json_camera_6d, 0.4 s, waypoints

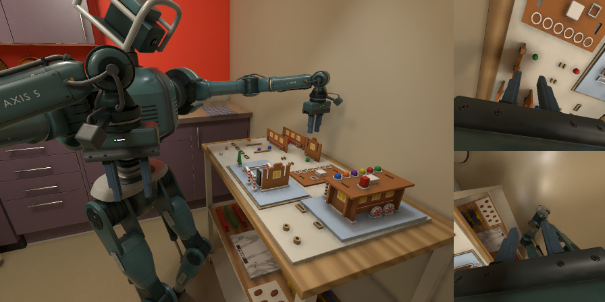R -170 73 413, 0 93 38, -97 10 -22, 40. L 371 -91 979, 1 93 38, -89 18 -42, 28. Base. Camera 446, 0 -92 -38
{"right": {"position": [-0.170, 0.073, 0.413], "rotation": [0.241, 0.367, -0.899, -0.971, 0.095, -0.221], "gripper": 0.040}, "left": {"position": [0.371, -0.091, 0.979], "rotation": [0.451, 0.334, -0.827, -0.892, 0.176, -0.416], "gripper": 0.028}, "base": [0.000, 0.000, 0.000]}

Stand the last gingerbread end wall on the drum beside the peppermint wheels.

{"right": {"position": [-0.170, 0.073, 0.413], "rotation": [0.241, 0.367, -0.899, -0.971, 0.095, -0.221], "gripper": 0.040}, "left": {"position": [0.390, -0.079, 1.009], "rotation": [0.329, 0.358, -0.874, -0.944, 0.134, -0.300], "gripper": 0.028}, "base": [0.000, 0.000, 0.000]}
